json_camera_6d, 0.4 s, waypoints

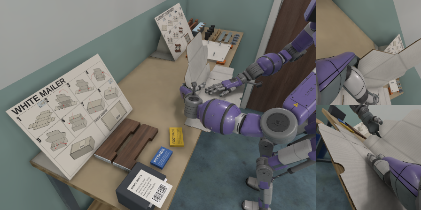R 353 -34 1144, -33 77 54, -92 -13 -37, 30, tips 55 104 74, 27 144 94, 5 155 100, -18 145 97. L 182 -99 976, 65 -43 63, 72 10 -68, 62, tips 15 -8 125, 21 -84 125, 4 -85 125, -12 -86 122. Base. Camera 1455, -1 -77 -63
{"right": {"position": [0.353, -0.034, 1.144], "rotation": [0.218, 0.622, -0.752, -0.918, -0.130, -0.374], "gripper": 0.030, "thumb": [0.055, 0.104, 0.074], "index": [0.027, 0.144, 0.094], "middle": [0.005, 0.155, 0.100], "ring": [-0.018, 0.145, 0.097]}, "left": {"position": [0.182, -0.099, 0.976], "rotation": [-0.235, -0.896, -0.376, 0.723, 0.097, -0.684], "gripper": 0.062, "thumb": [0.015, -0.008, 0.125], "index": [0.021, -0.084, 0.125], "middle": [0.004, -0.085, 0.125], "ring": [-0.012, -0.086, 0.122]}, "base": [0.000, 0.000, 0.000]}

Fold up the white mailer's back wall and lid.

{"right": {"position": [0.354, -0.030, 1.149], "rotation": [0.206, 0.617, -0.760, -0.931, -0.116, -0.347], "gripper": 0.015, "thumb": [0.055, 0.103, 0.074], "index": [0.027, 0.143, 0.097], "middle": [0.002, 0.145, 0.111], "ring": [-0.019, 0.138, 0.104]}, "left": {"position": [0.214, -0.080, 0.967], "rotation": [0.051, -0.887, -0.459, 0.710, 0.355, -0.608], "gripper": 0.060, "thumb": [0.015, -0.008, 0.125], "index": [0.021, -0.082, 0.125], "middle": [0.004, -0.084, 0.125], "ring": [-0.012, -0.086, 0.122]}, "base": [0.000, 0.000, 0.000]}
